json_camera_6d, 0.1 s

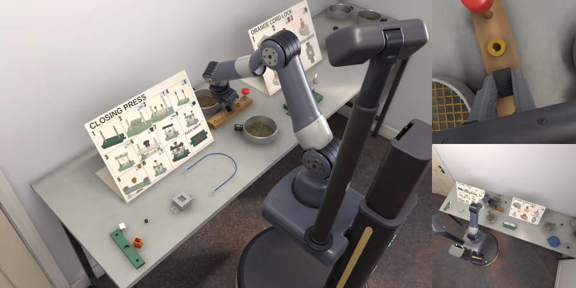R 58 -162 1587, 29 43 86, 72 49 -49, 21. Base. Camera 1060, 0 -71 -71
{"arm": {"position": [0.058, -0.162, 1.587], "rotation": [0.632, -0.757, 0.166, 0.719, 0.493, -0.490], "gripper": 0.021}, "base": [0.000, 0.000, 0.000]}

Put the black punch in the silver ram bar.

{"arm": {"position": [0.064, -0.181, 1.569], "rotation": [0.639, -0.748, 0.180, 0.719, 0.497, -0.486], "gripper": 0.014}, "base": [0.000, 0.000, 0.000]}
